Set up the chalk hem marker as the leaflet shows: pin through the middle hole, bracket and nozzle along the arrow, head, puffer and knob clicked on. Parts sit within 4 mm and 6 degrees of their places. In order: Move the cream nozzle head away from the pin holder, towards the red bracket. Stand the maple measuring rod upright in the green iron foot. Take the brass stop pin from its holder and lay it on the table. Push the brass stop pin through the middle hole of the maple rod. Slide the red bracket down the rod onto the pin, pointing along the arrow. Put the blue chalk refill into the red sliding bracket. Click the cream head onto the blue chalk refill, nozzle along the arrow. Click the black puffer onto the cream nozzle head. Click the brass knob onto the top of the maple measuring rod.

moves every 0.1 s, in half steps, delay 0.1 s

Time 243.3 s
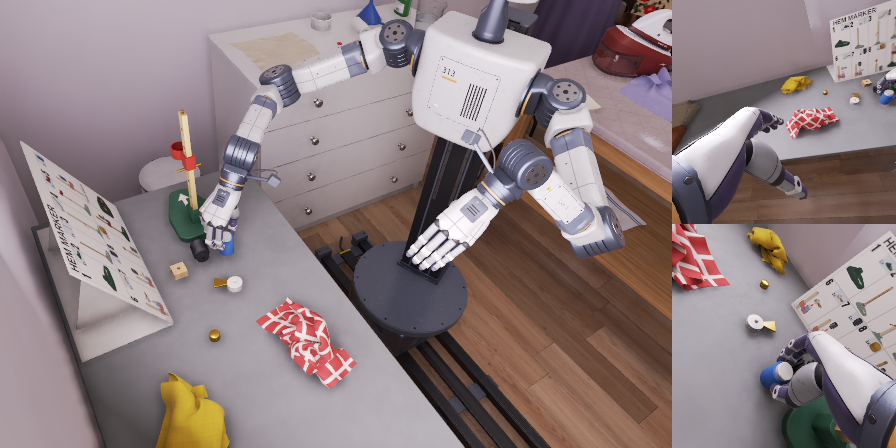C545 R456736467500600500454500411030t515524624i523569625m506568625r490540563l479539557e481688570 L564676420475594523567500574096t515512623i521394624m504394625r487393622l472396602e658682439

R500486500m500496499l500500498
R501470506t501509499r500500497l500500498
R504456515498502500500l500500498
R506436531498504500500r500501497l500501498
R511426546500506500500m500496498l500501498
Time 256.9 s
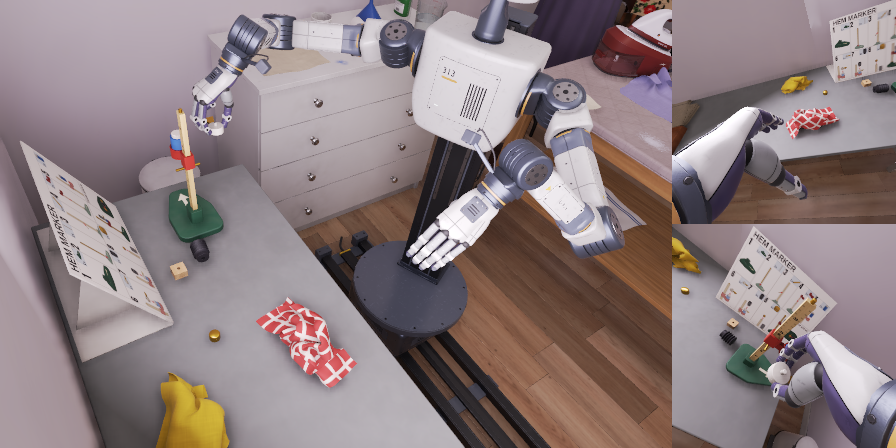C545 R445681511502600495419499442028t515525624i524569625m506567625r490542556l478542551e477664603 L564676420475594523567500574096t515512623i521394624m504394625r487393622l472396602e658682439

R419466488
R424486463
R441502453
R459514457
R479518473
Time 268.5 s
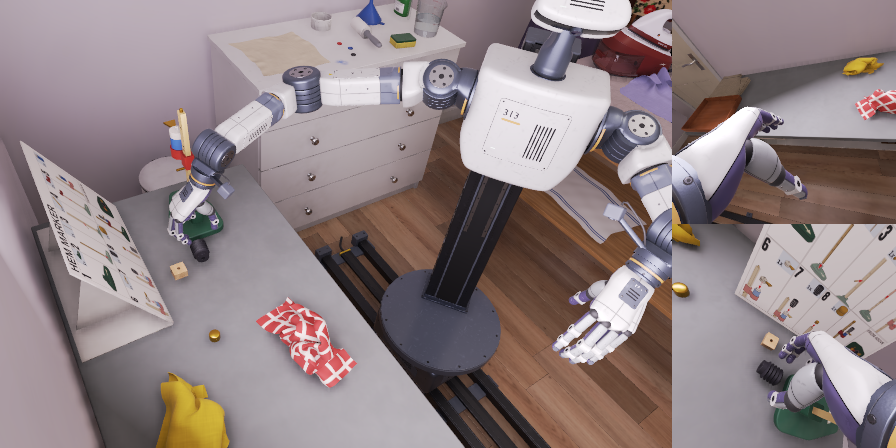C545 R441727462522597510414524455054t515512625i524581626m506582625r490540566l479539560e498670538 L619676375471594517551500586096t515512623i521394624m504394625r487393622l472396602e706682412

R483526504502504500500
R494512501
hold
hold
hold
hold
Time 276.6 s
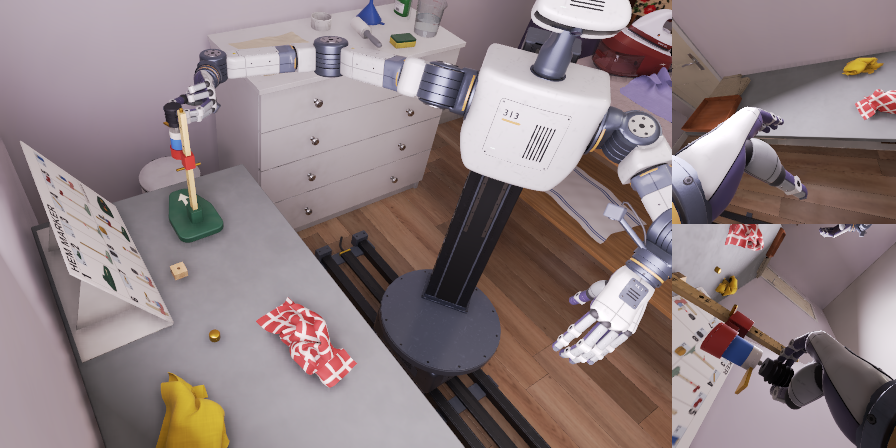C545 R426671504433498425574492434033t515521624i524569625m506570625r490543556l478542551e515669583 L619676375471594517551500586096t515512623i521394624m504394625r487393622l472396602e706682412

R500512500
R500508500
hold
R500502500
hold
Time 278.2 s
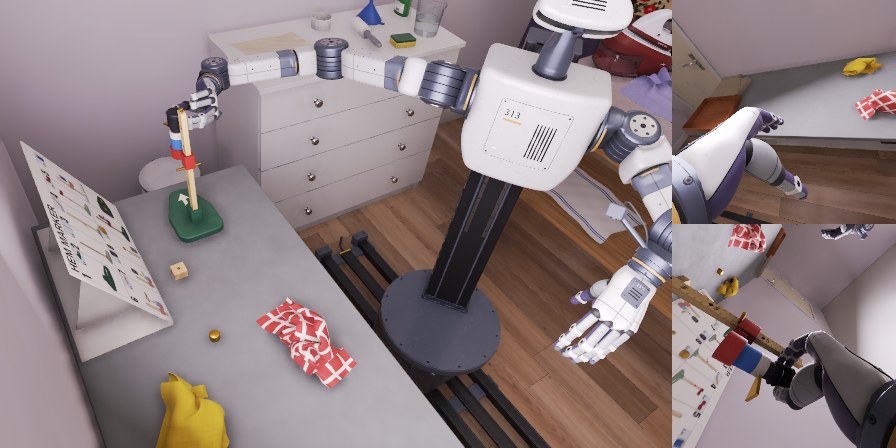C545 R427675504433496426574491434033t509521624i523568625m505570625r490543556l478542551e515670582 L620676376471594517551500586096t515512623i521394624m504394625r487393622l472396602e706682412

hold
hold
hold
hold
hold
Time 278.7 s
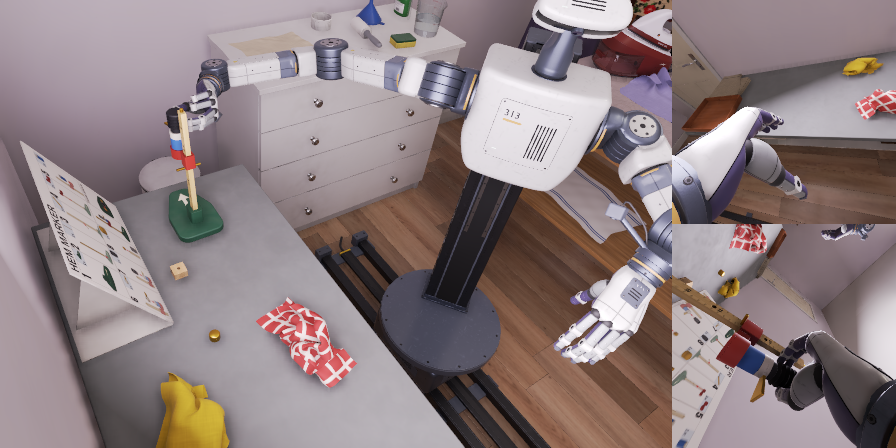C545 R427677504433497426574491434032t506522623i523568625m506570625r490543556l478542551e515671582 L620676376471594517551500586096t515512623i521394624m504394625r487393622l472396602e706682412

R496512500t512534489i498483495m500485494
R496504500t512527493i499486497m500488496
R496498500t511523495i499488497m500491497e500502500
R496494500t510520496i499489497m500493498
R498494500t508518496i499490497m499494498
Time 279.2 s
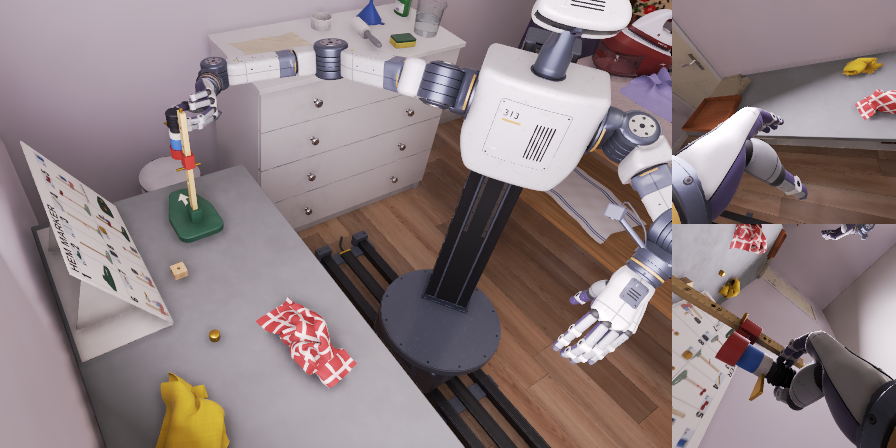C545 R426676504433498426574491434032t509522624i524569626m506568625r490543556l478542551e515670582 L619676375471594517551500586096t515512623i521394624m504394625r487393622l472396602e706682412

Rt507517497i499491498m499495499
Rt506516497m499496499
Rt505515497
Rt504515497
Rt503514497i499491498
Rt503514498i499492498m500495498
Rt503514498
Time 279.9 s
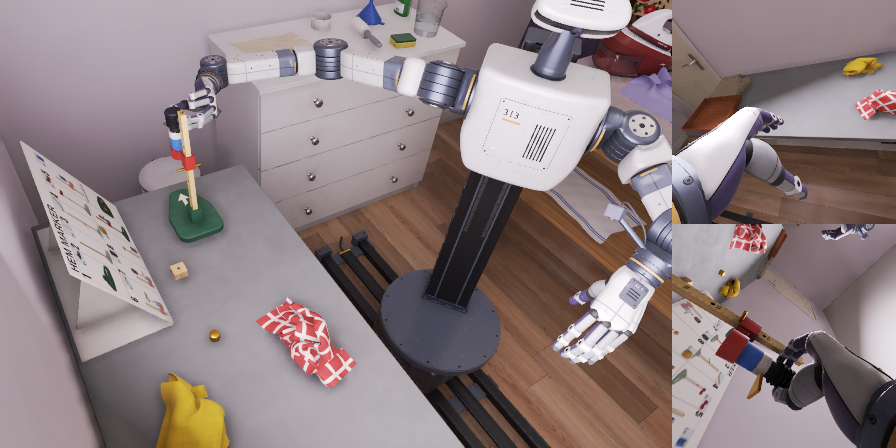C545 R426675504433498425574492434034t511520624i524570626m506570625r490543556l478542551e515670582 L619676375471594517551500586096t515512623i521394624m504394625r487393622l472396602e706682412

hold
Rt503514498m500496499
Rt502510498i499495499m500497499
Rt501504500i500498500m500499500
Rt500499500i500501500m500501500
Rt500497500i500503500m500503500
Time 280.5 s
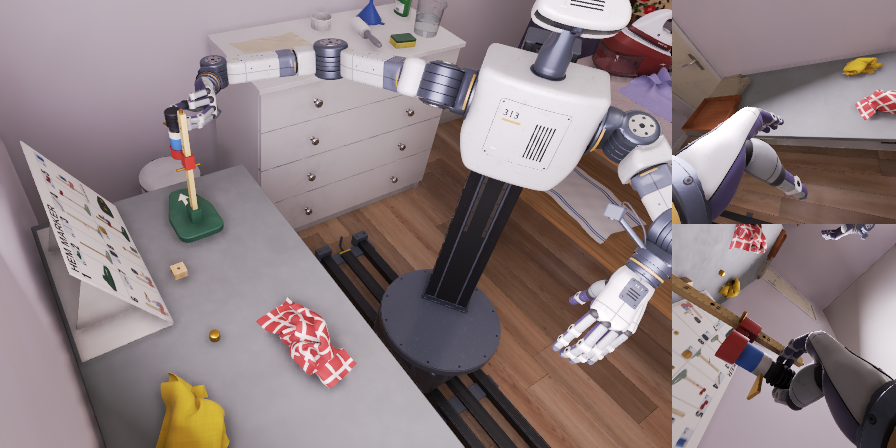C545 R426675504433498425574492434036t510519624i524570626m507570625r490543556l478542551e515670582 L619676375471594517551500586096t515512623i521394624m504394625r487393622l472396602e706682412

Rt500495500i500505500m500505500
Rt503495500i500508500m500507500r500498504l500498504
Rt504498500i500506500l500499503
Rt504501500r500498507l501498506
Ri499500500r500500504
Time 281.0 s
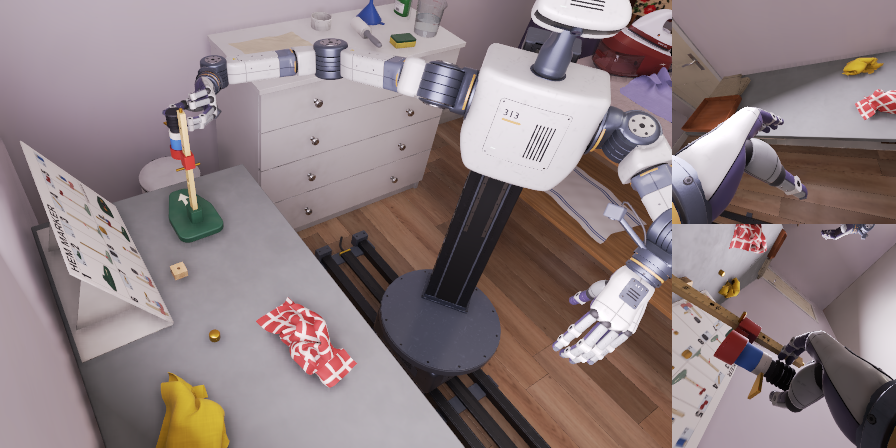C545 R426675504433498425574492434049t513514624i524578626m507578625r490541559l478541554e515670582 L619676375471594517551500586096t515512623i521394624m504394625r487393622l472396602e706682412

R500498500496500502500r500500504l500500503
R498494500492500501500t501506500i500494500m500495500r500499504l500499503
R496492502492500501500
R496494500492500501500i500494500m500495500
Rt500504500i500494500m500495500
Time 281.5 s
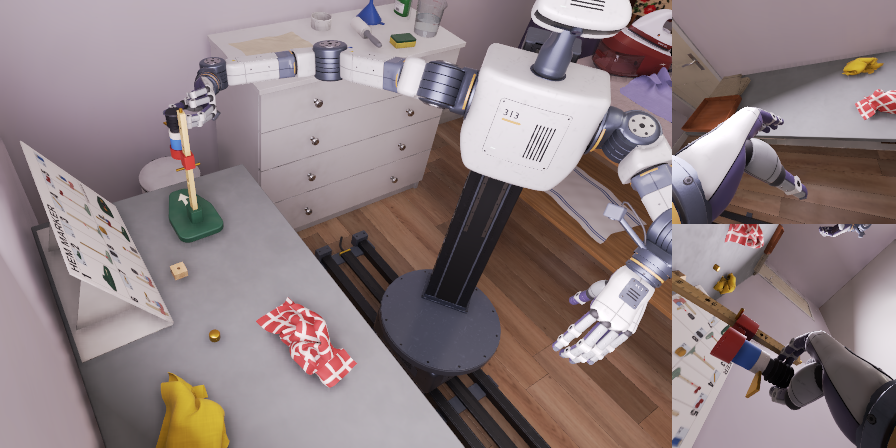C545 R426674504433494426574489434039t515520624i524573626m507574625r490540566l478539559e515671582 L619676375471594517551500586096t515512623i521394624m504394625r487393622l472396602e706682412

Rt500499500i500494500m500495500
Rt500501500i500498500m500499500
Rt500506499i499498499m499499499r500500499
Rt500512498i499497499m499498499r500500497l501501498
Rt500514497i499495498m500496498
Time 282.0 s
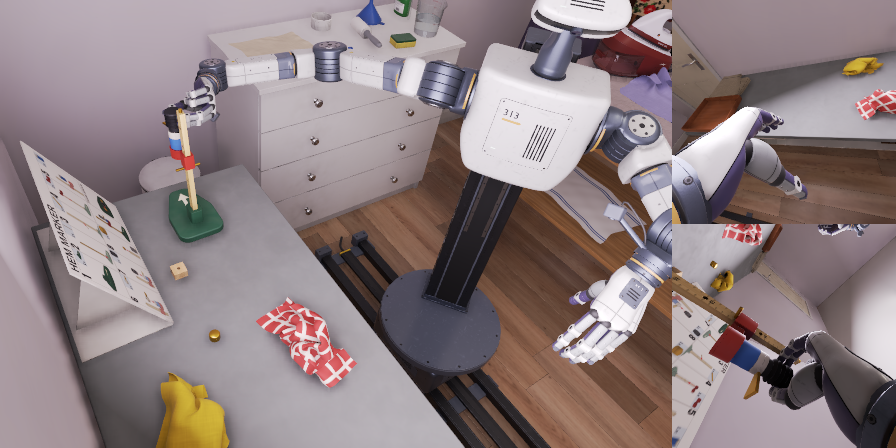C545 R426674504433493426574488434036t515519624i524570626m506572625r490540566l478539559e515672581 L619676375471594517551500586096t515512623i521394624m504394625r487393622l472396602e706682412

Rt500512498i499494499r500500497l501501497
Rt501512498i499493499m500494499r500500497
Rr500500497l500500498
Rr500500497l500500498
hold
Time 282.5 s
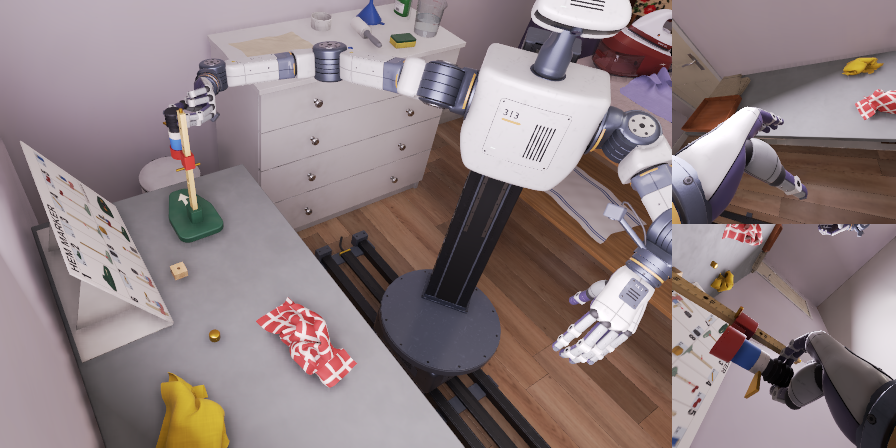C545 R426674504433493426574488434035t515521624i524570626m506571625r490540561l479540556e515672582 L619676375471594517551500586096t515512623i521394624m504394625r487393622l472396602e706682412

Rt501516497i499491498m500493498r500501497l500501498
R500504500t502529492i499485496m499487495r500501498l500501498
R500510498t504541484i498478493m499480492
R502518498r499501499l500501498
R500526498t506542483i497477492m499479491r499501499
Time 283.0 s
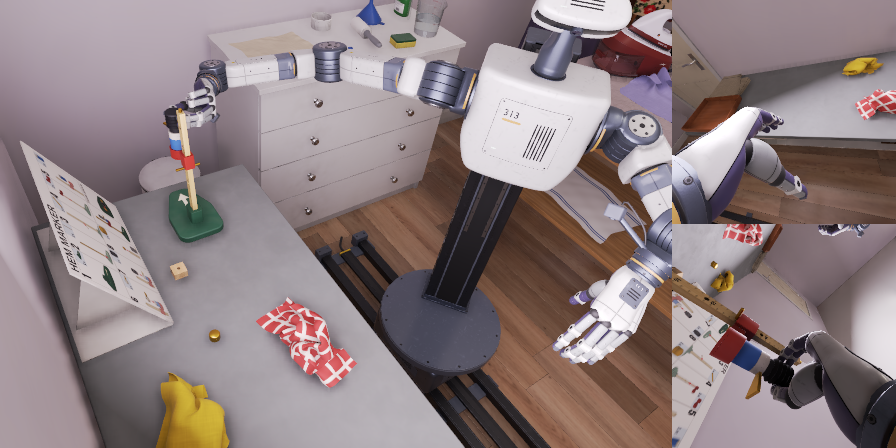C545 R426674503433492426575488434033t514522624i524569626m506571625r490541558l479541553e515672581 L619676375471594517551500586096t515512623i521394624m504394625r487393622l472396602e706682412

R500530500r500501499
R498530500502500498500r500501499
R496530500
hold
hold
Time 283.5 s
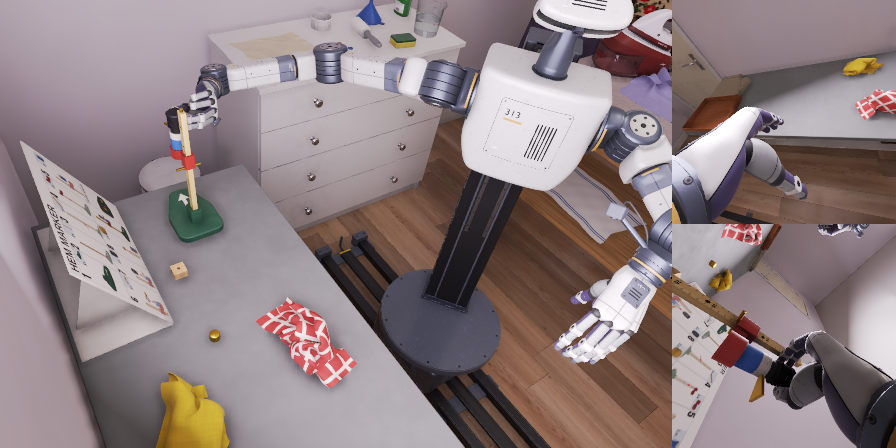C545 R427675503433490426575487435033t510522624i523569625m504571625r490542557l478542551e515673581 L620676376471594517551500586096t515512623i521394624m504394625r487393622l472396602e706682412

hold
R494520499t509539485i498479493m501480492r500501499
R494516501t508531490i499483495m501484494
R494508501t508526493i499486497m501487496
R494500501t507522494i499488497m501488496
R496496502t506520495i499489497m501490497
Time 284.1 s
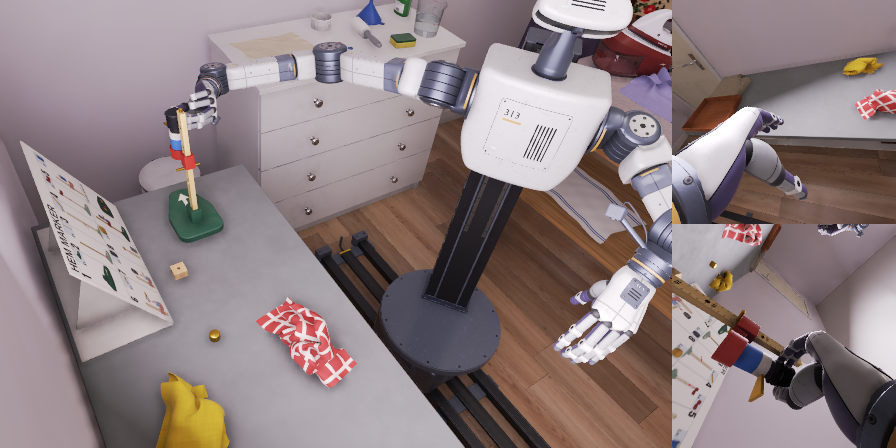C545 R426675503433492426575487435033t511522624i523569626m505571625r490543556l478542551e515673581 L619676375471594517551500586096t515512623i521394624m504394625r487393622l472396602e706682412

R498494502t504518496i499490497m501491497
Rt502516497i499490498
Rt501515497i499491498m500492498
R500498500m500493498
Rt500515497i499492498
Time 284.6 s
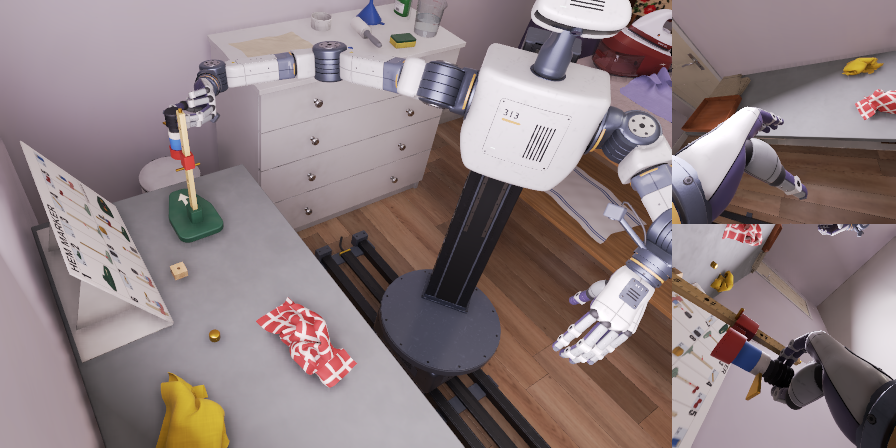C545 R426674504433493426574488434034t513521624i524569626m506570625r490543556l478542551e515672582 L619676375471594517551500586096t515512623i521394624m504394625r487393622l472396602e706682412

Rt500514497m500494498
hold
hold
Rt499514497i499493498
hold
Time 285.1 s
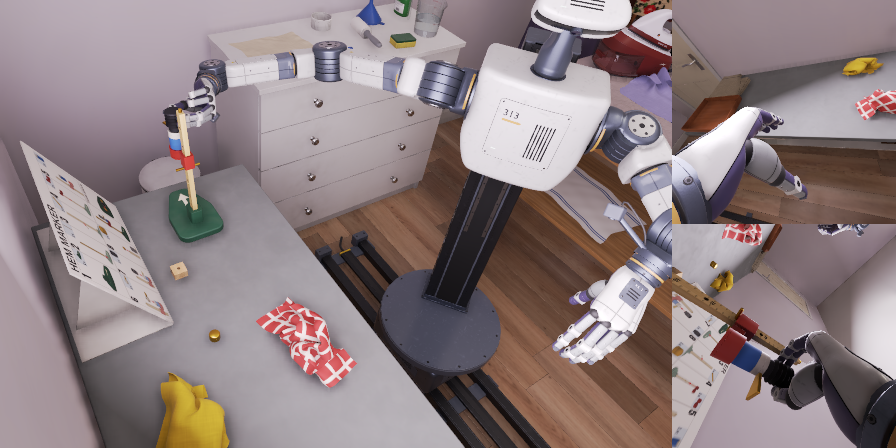C545 R426674504433493426574488434034t513521624i524569626m506571625r490543556l478542551e515672582 L619676375471594517551500586096t515512623i521394624m504394625r487393622l472396602e706682412

R500502500
Rt499510498i500494499m500495499
Rt500503500i500498500m500498500
Rt500499500i500501500m500501500
R500500500498500500500t500497500i499503500m500503500
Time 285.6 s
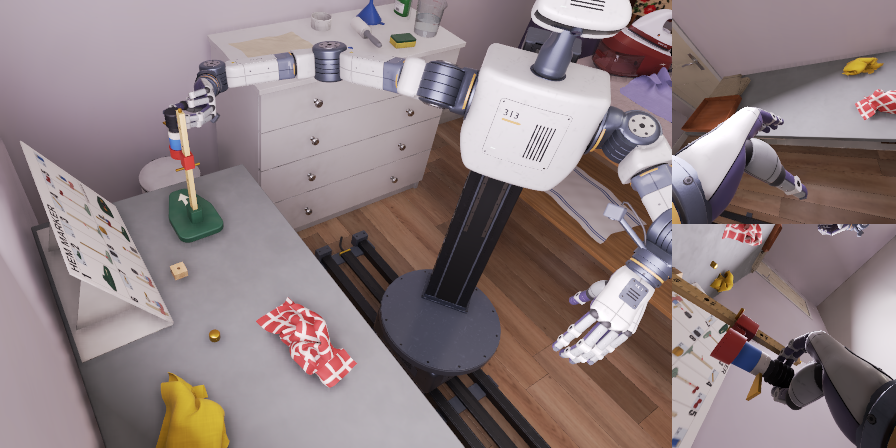C545 R426674503433493426574488434036t512520624i524570626m506571626r490543556l478542551e515672581 L619676375471594517551500586096t515512623i521394624m504394625r487393622l472396602e706682412

Rt500495500i500505500m500505500
Rt501491500i500512500m500510500r500498503l500499501
R500500502t502494500i500509500m500507500r500498506l501498505
R503500504t502497500r500499504l500499504
R511500511t502508500i500494500m500494500r500499507l501499507
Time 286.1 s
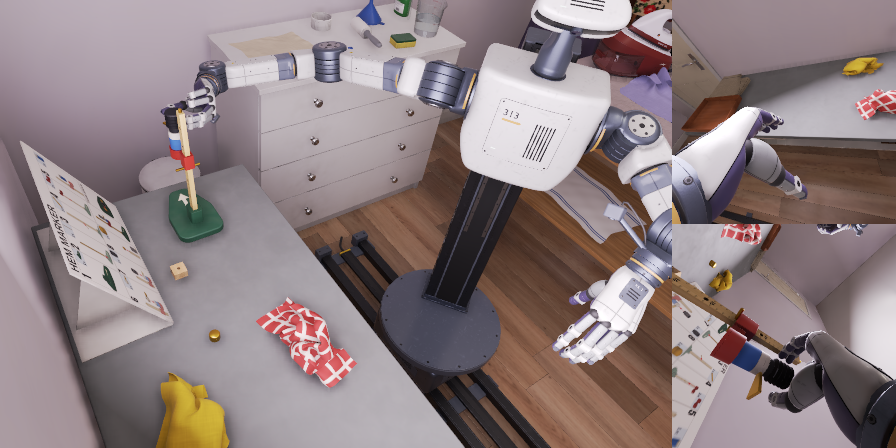C545 R426674504433492426574487434054t514512624i524581626m506581626r490541560l479540554e515672581 L619676375471594517551500586096t515512623i521394624m504394625r487393622l472396602e706682412

R520502521t501507500i500495500m500494500
R529504530500500498500t501506500i500494500m500494500
R541498529500502496500t500501500i500498500m500499500e543514542
R550492518501506492500t500504499i499496499m500497499l500500499e551512548
R559482497502510484500t500503500i500497500m500498500l500499500e554500551
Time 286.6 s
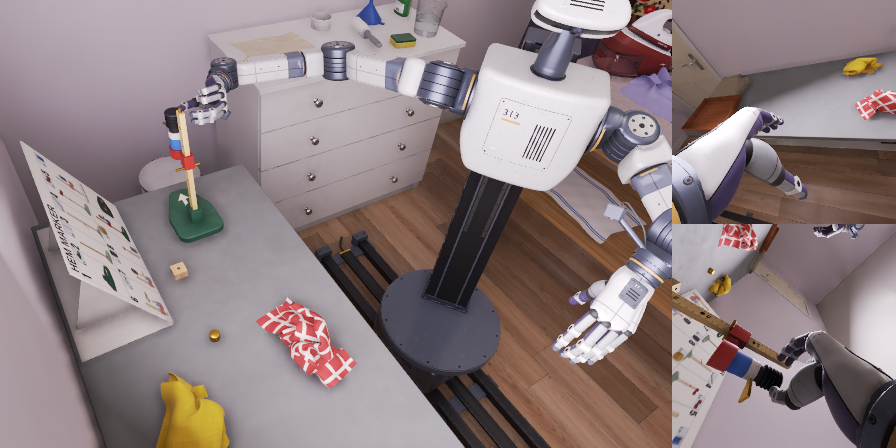C545 R433674509432494427573486433041t515519624i524575626m506575626r490540566l479539560e521674588 L619676375471594517551500586096t515512623i521394624m504394625r487393622l472396602e706682412

R567474476503512476500i500497500m500497500l500499500e554484551
R574470457504516470500t500499500i500501500m499500500l500500501e551474546
R571472444504520468500t500499500i500501500m500500499
R568478434504520468500t500500501m500501500
R563488429504520468500t500501500
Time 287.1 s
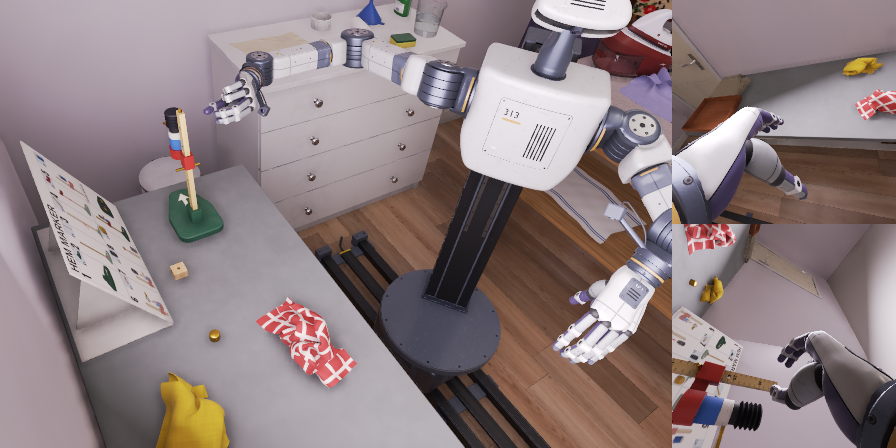C545 R448669502424511436560474424037t515520624i524573625m506572625r490540566l479539560e534669600 L619676375471594517551500586096t515512623i521394624m504394625r487393622l472396602e706682412

R556498424502518468500i500499500
R550504419502518468500
R545514415504520468500
R537522414504520468500
R528530415504520468500
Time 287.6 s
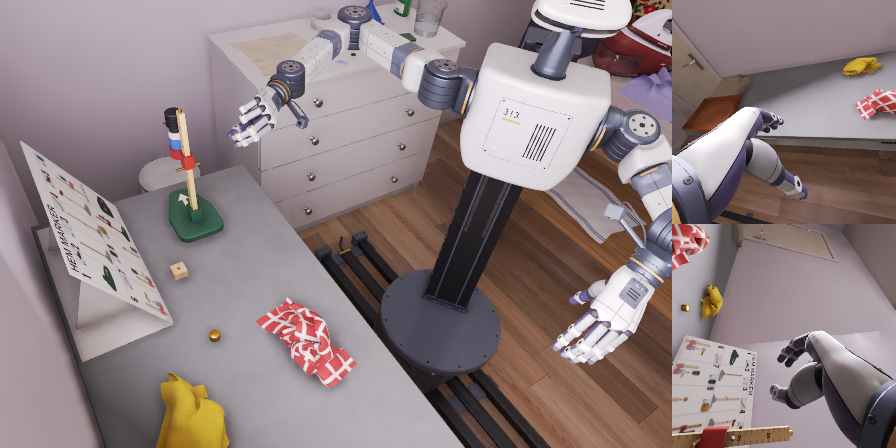C545 R463670481421538452533462414036t515521624i524572625m506573625r490540566l479539560e530654599 L619676375471594517551500586096t515512623i521394624m504394625r487393622l472396602e706682412

R520536416504520468500
R516542417504520468500
R512546417504522466500
R506548420504522468500
R499550421504520468500
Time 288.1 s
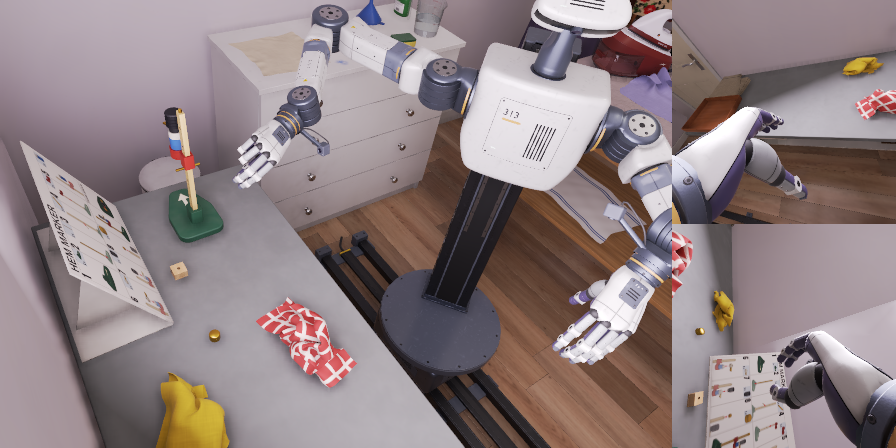C545 R468682459429562468505459409036t515521624i524572625m506573625r490540566l479539560e512648581 L619676375471594517551500586096t515512623i521394624m504394625r487393622l472396602e706682412

R498554421504520468500
R493556423504520468500
R491558424504520468500
R489558426504520468500
R487560426504520468500
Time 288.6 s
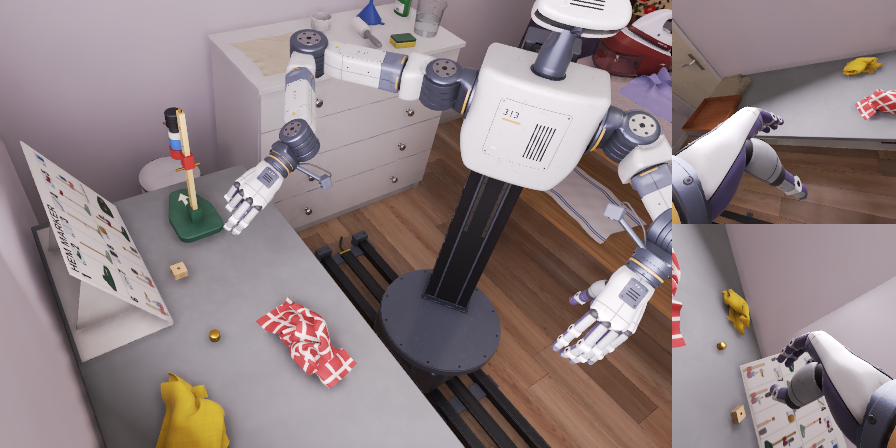C545 R467697440445582483477465409036t515521624i524572625m506573625r490540566l479539560e499655556 L619676375471594517551500586096t515512623i521394624m504394625r487393622l472396602e706682412

R485560428502520468500
R482562429502520468500
R480562433504520468500
R480562433504520468500e503520408
R478562433504520468500
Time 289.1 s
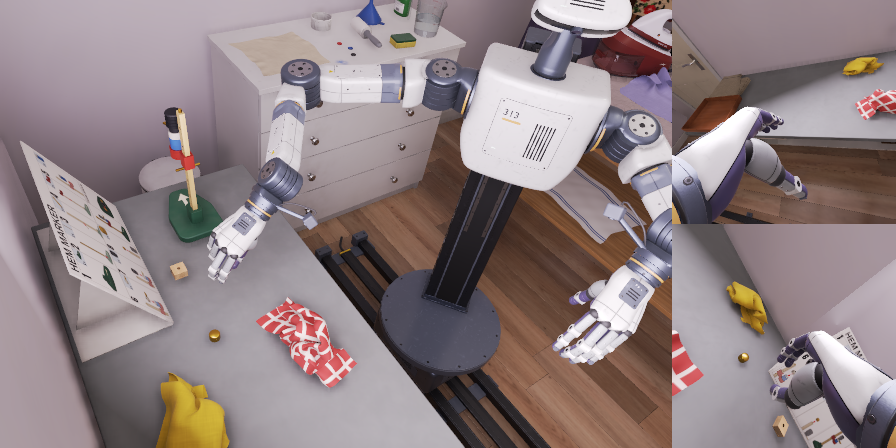C545 R464714422470595494452479415036t515521624i524572625m506573625r490540566l479539560e496662531 L619676375471594517551500586096t515512623i521394624m504394625r487393622l472396602e706682412

R476562435504520470500
R475566437504520470500
R478562445501518474500
R483554458500514480500
R489538476501508488500
